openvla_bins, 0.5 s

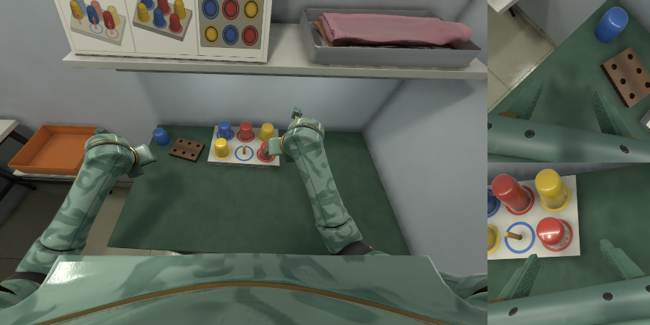R 123 -42 589, -3 3 100, 100 -7 3, 86. L -331 4 570, -24 8 97, 87 -42 25, 70. Base. Head 0 58. Camera 605, 0 -53 -85

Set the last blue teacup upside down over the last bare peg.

173 152 112 129 129 131 248 128 128 128 128 128 128 163 128 128 128 128 128
